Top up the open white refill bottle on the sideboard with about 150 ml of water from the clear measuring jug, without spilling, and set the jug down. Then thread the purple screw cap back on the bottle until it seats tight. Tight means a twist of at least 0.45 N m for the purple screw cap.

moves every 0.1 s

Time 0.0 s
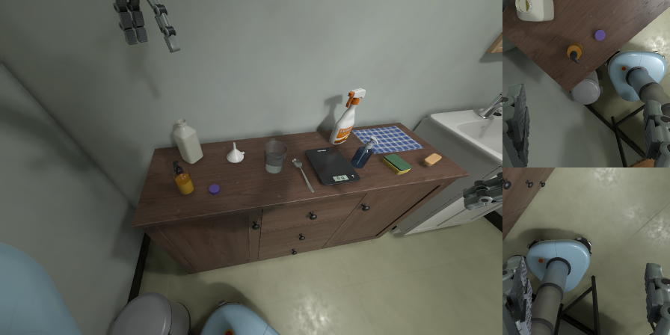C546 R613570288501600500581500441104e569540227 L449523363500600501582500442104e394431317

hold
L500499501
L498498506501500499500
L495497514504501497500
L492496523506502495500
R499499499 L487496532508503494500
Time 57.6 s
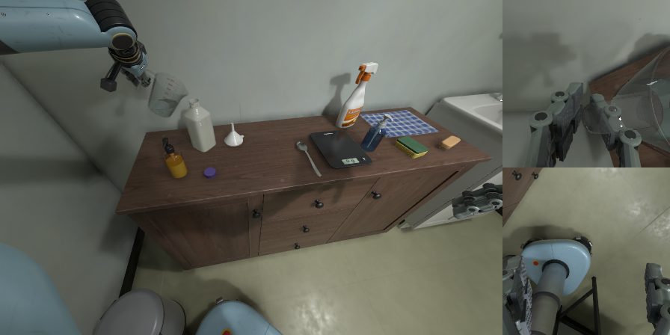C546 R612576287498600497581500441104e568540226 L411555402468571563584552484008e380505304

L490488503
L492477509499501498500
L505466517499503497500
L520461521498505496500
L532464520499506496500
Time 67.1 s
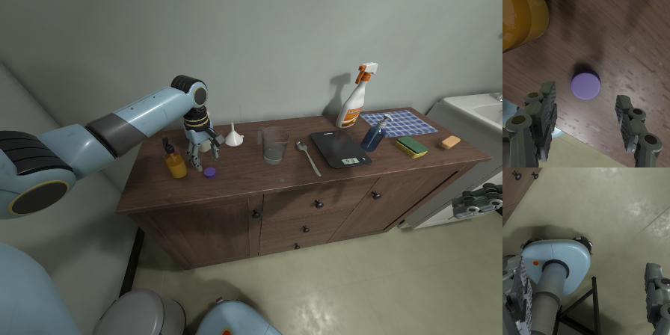C546 R612576287498600497581500441104e568540226 L462603360500600500571500571061e420544292

L500500500
hold
L500504498
L501509497
L502516497
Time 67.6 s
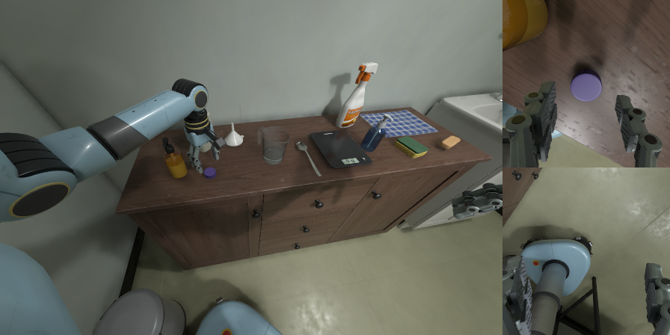C546 R612576287498600497581500441104e568540226 L463605359500600500571500570061e420545291

L502520497500501500500
L502521497
L500519498
L500515500
L500510500
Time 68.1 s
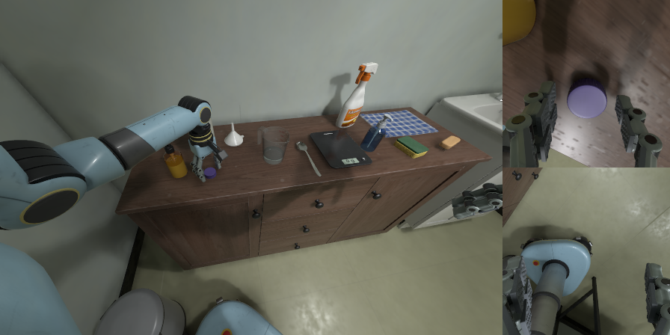C546 R612576287498600497581500441104e568540226 L463615359500600500572500570061e424546290

hold
hold
L500500500
hold
L500500500500500500460
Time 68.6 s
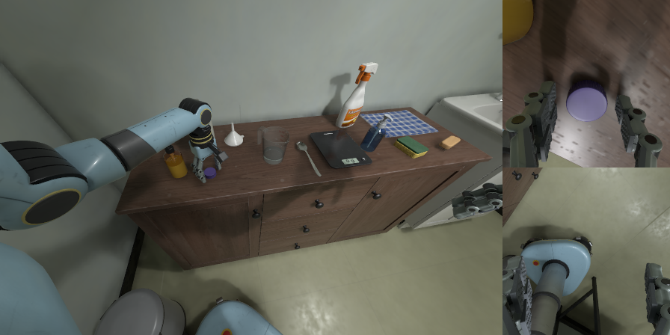C546 R612576287498600497581500441104e568540226 L463616359500600500572500570060e425547289

L500499500500500500460
L500499500500500500460
L500499500500500500460
L500500499500500500490
L500500499500500500490
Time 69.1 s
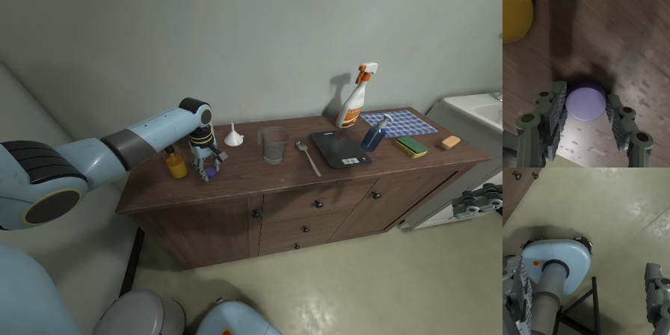C546 R612576287498600497581500441104e568540226 L463616359500600500572500570041e425546290

L500498500500500500490
L499489500
L498477500500499500500
L495462499500494500500
L492452499500489500500
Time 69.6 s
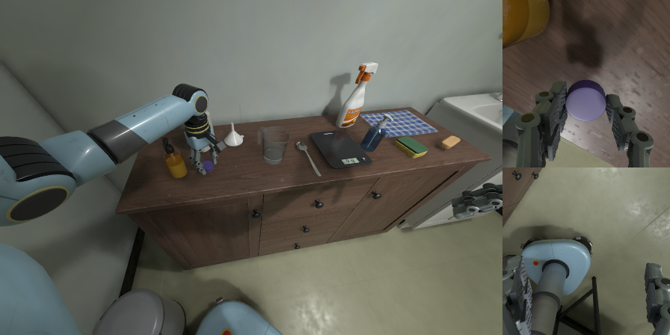C546 R612576287498600497581500441104e568540226 L462607359500600500569500572041e420545290

L489446499499484500500
L487445499499479500500
L486444499499475500500
L486444499499473500500
L486445499499472500500
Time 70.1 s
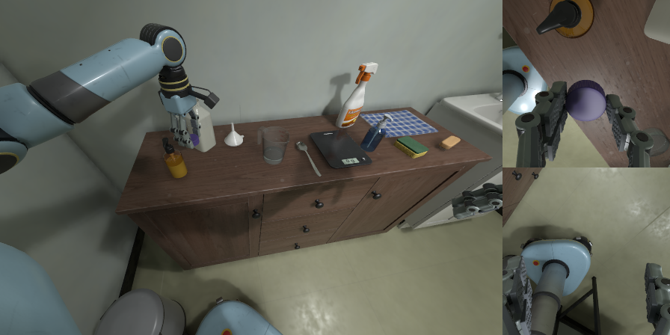C546 R612576287498600497581500441104e568540226 L456579358500600501538499593041e404535298

L486447499499471500500
L485448501499470500500
L484450505500470500500
L481456516500470500500
L479463527499470500500
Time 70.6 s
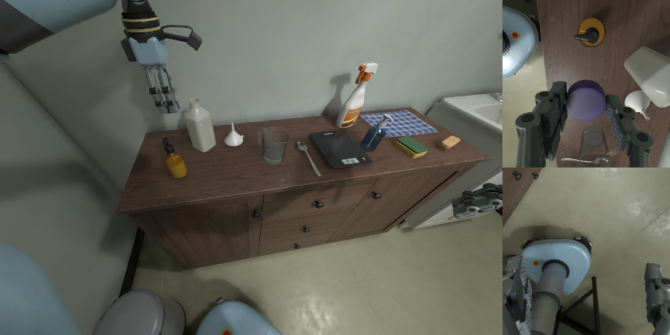C546 R612576287498600497581500441104e568540226 L447551362500600500481500598041e389513309

L478476539499471500500
L479490548500471501500
L486503553501472501500
L496511553502475501500
L509518545502480501500
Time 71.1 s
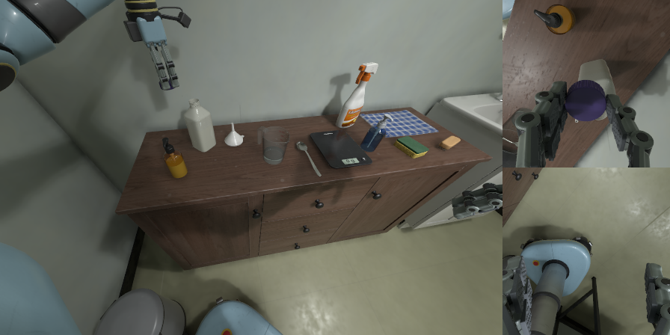C546 R612576287498600497581500441104e568540226 L440550387501600499437502578041e402514318

L519520534501484501500
L520518523501489502500
L516513514501493501500
L509508507
L504503502501499500500
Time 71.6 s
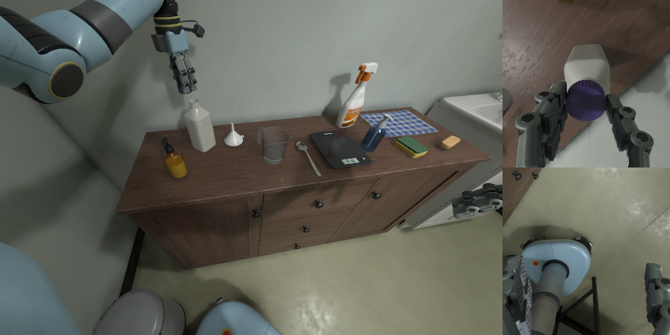C546 R612576287498600497581500441104e568540226 L448557396501600499426501567041e421519324

hold
hold
L501502502
L503506504
L505510506
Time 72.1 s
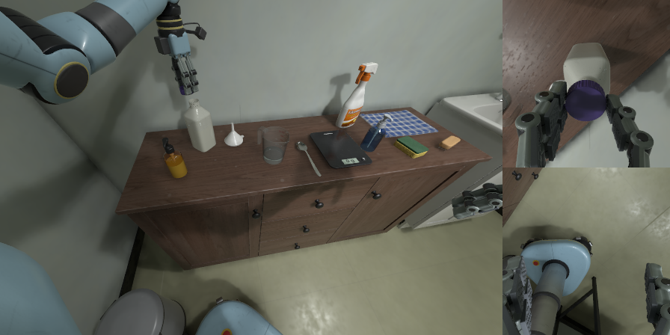C546 R612576287498600497581500441104e568540226 L448558397500600499426501567041e422519324

L506512508501500501500
L505514507
L504514504
L502512502
L501509501
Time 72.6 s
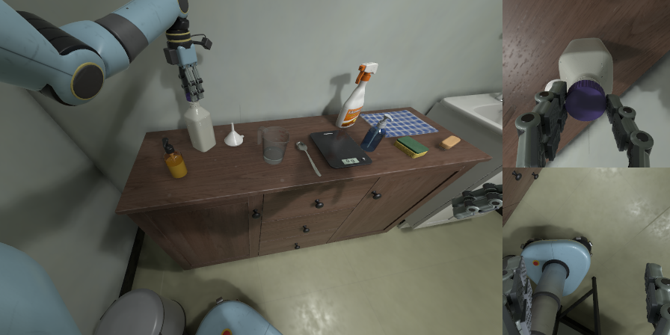C546 R612576287498600497581500441104e568540226 L450565400499600500426500567041e427520325

L500507500
L500505499
L500503499
hold
hold
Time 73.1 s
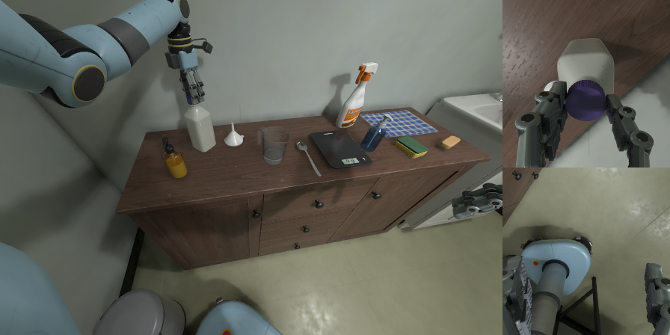C546 R612576287498600497581500441104e568540226 L451567400499600500426500567041e428521324

hold
L500501500
L500503500
L500506500
L500507499
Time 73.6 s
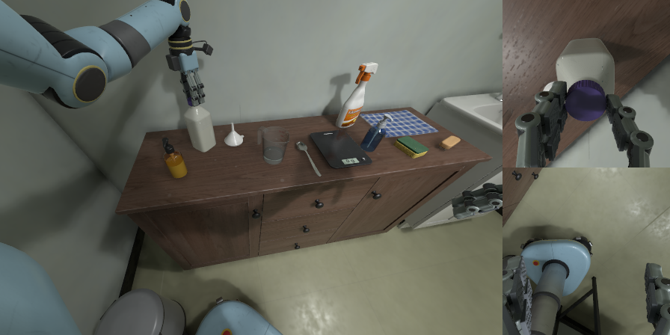C546 R612576287498600497581500441104e568540226 L451569400500600500426500567041e428521324

L500507499500512500500
L499507499500533500500
L500507499500549500500
L500507499500555500500
L499507499500556500500
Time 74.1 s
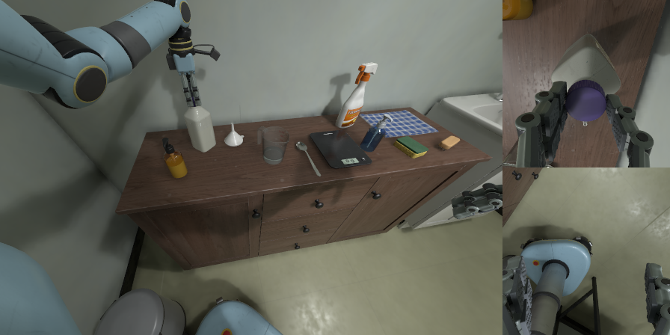C546 R612576287498600497581500441104e568540226 L451569400500600500486500599041e428521324

L499507499500556500500
L499507500500555500500
L499506500499555499500
L499506500499556499500
L499507500500556500500
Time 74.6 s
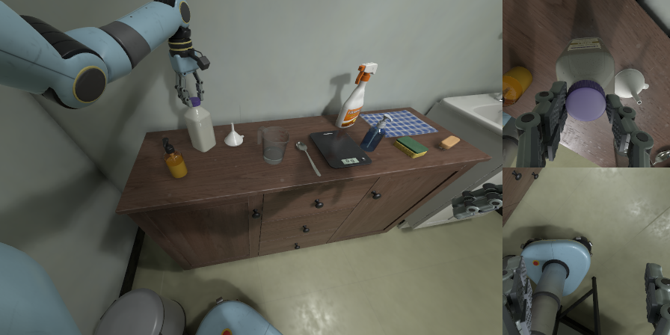C546 R612576287498600497581500441104e568540226 L451569400500600500575500566041e428521324

L499507500500556500500
L499506501500556500500
L499506501499556500500
L500507501499556500500
L500507501500556500500
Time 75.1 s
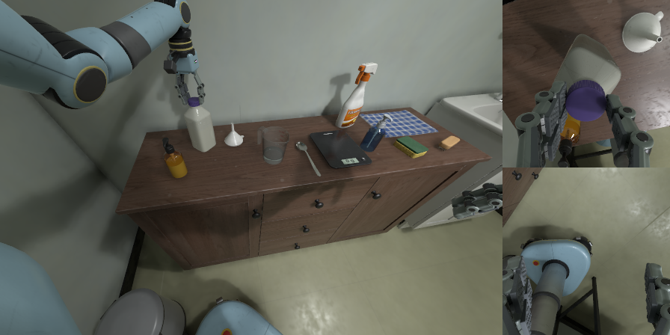C546 R612576287498600497581500441104e568540226 L451569400499600500597501474041e428521324

L500507500500556499500
L500506500499556499500
L500507500499556500500
L500507500500556500500
L500507500500556499500
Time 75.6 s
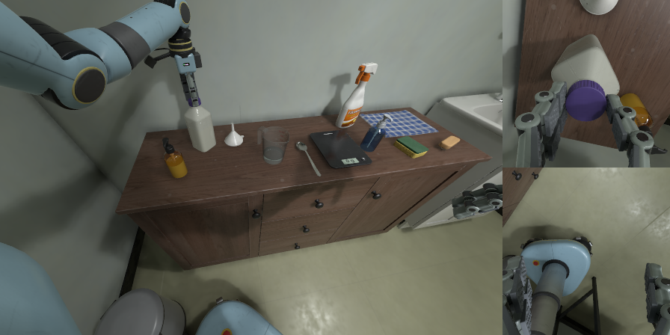C546 R612576287498600497581500441104e568540226 L450569400500600501540501408041e428521324

L500506500499556500500
L501506500499556500500
L501507500499556500500
L501507500499556500500
L501507499499556500500
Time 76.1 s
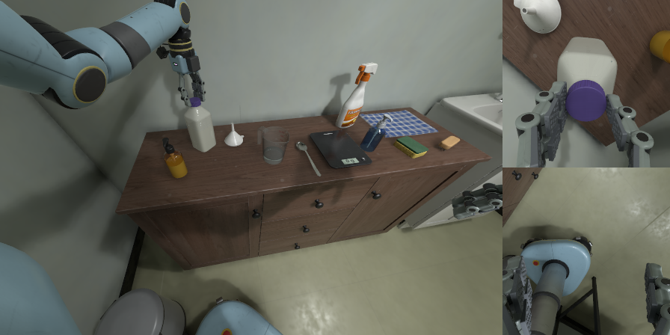C546 R612576287498600497581500441104e568540226 L450570401500600501437500422041e428521324

L501506499499556500500
L501506499499556500500
L501507499499556500500
L500507499499544500500
L500507499499523500500
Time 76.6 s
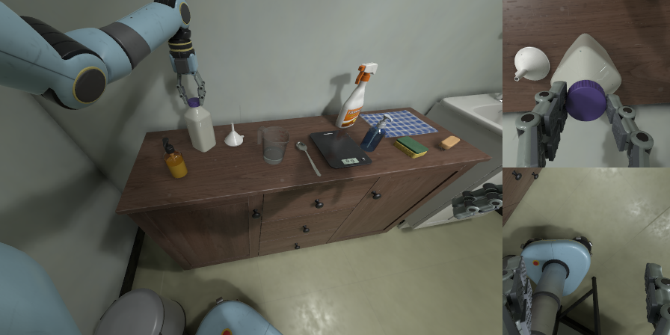C546 R612576287498600497581500441104e568540226 L450570401500600501400500498041e428521324

hold
hold
hold
hold
hold
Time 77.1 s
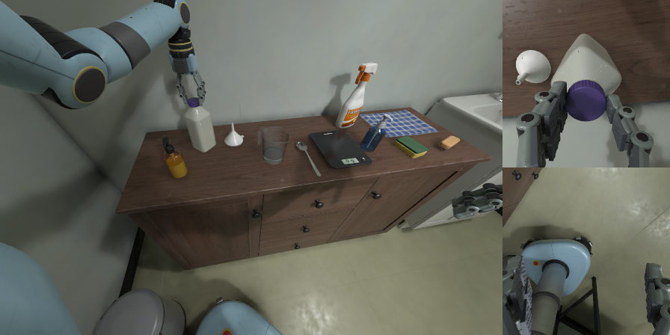C546 R612576287498600497581500441104e568540226 L450570401500600501400500500041e428521324

hold
hold
hold
hold
hold
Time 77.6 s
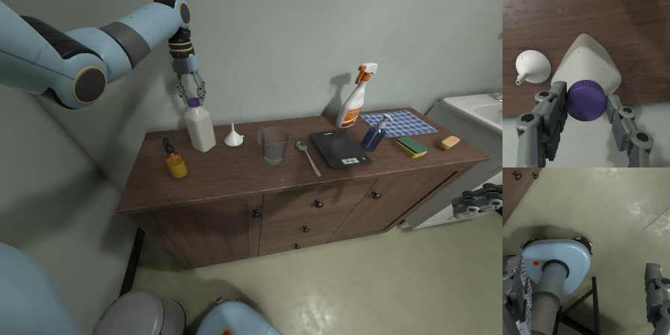C546 R612576287498600497581500441104e568540226 L450570401500600501400500500041e428521324

hold
hold
hold
hold
hold
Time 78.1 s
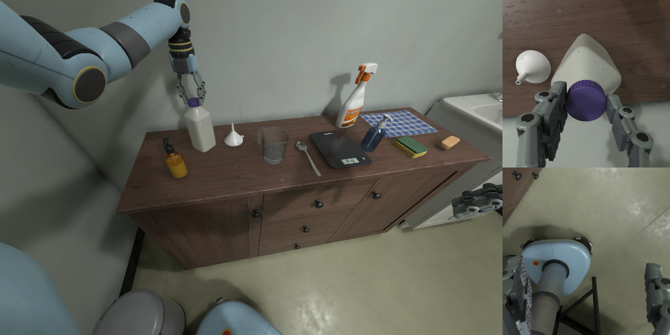C546 R612576287498600497581500441104e568540226 L450570401500600501400500500041e428521324

hold
hold
R500498501 L501505499
R500492501e500492500 L501499499e501494499
R500484501e500483500 L501490499e501485499
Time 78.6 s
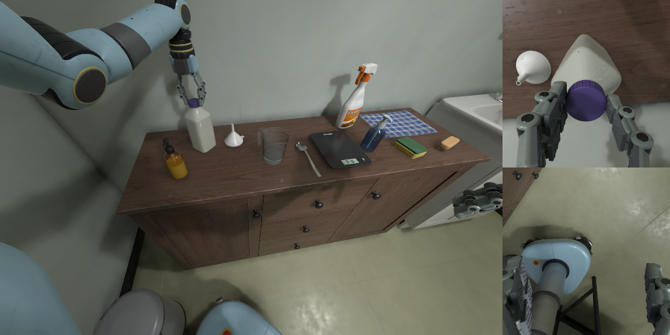C546 R612575287498600497581500441104e568540226 L451570400500600500400500500041e428521324

R500478500e500477500 L500480499e500478499
R500479498e500478499 L500474499e499477500
R500484498e500483499 L499477499e499481500
R500492499e500491499
hold
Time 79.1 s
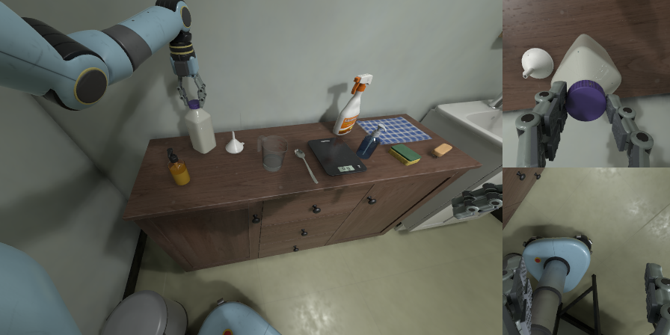C546 R612576287498600497581500441104e568540226 L451572400500600500400500500041e429522324

hold
hold
hold
hold
hold
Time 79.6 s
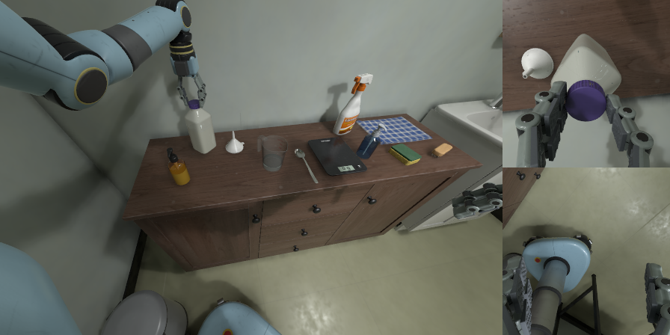C546 R612576287498600497581500441104e568540226 L451572400500600500400500500041e429522323

R500500499 L500484499501500500500
R499500500 L500471499501500499500
R495499505503498500500 L502461499
R491497512506495500500 L507459499
R488496518509493500500 L519458501500497500500
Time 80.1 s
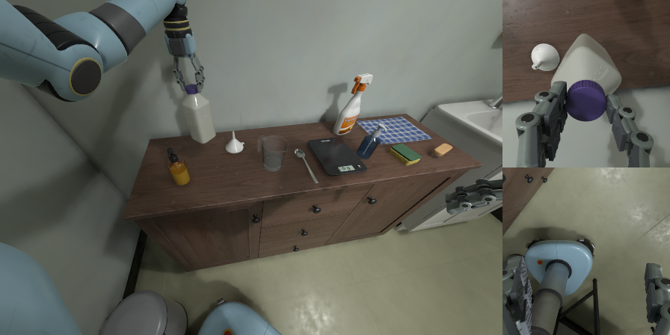C546 R610576289498600501583502444104e567541226 L452558400500600501400500500041e427519325

R486494523512491500500 L533461502500494500500
R486494524514489500500 L546472502500491500500
R486494523515488500500 L553483502500488500500
R487495521516488500500 L555491502500485500500
R487494521516489500500 L555493502501483500500
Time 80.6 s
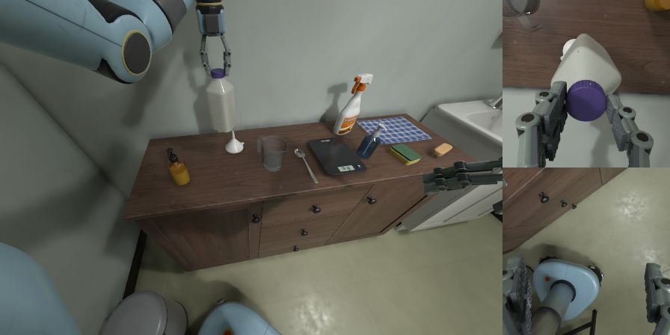C546 R603573303496596526593514465104e561543226 L477547401500600500402500478041e447514330

R487494519515489500500 L555495502501482500500
R487495518515489501500 L554495501500482499500
R488495518515488501500 L552494501500482499500
R489495518516488500500 L550494500501481500500
R488494517516488500500 L549494497501481500500
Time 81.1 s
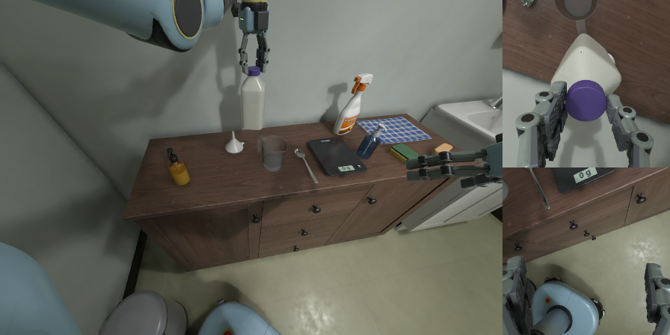C546 R596570313488586549598520490104e559545223 L504545402499600500415500447041e469504330

R488494517515489500500 L548494492501481499500
R488494517515489500500 L546494486500481499500
R488494517515488500500 L543494481500481500500
R488494516515488501500 L541494476500481500500
R488494517516489501500 L539495471500481499500
